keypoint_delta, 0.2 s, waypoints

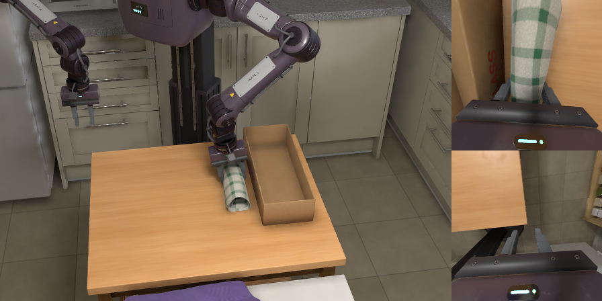R -448 1113 1607, 0 100 0, -99 0 -13, 36. L 20 1239 1484, 17 99 3, -98 17 -12, 57. Base. Camera 1265, 0 61 79, 100 0 0

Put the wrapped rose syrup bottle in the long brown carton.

R500500500 L500470500507498500487503498 B500500500
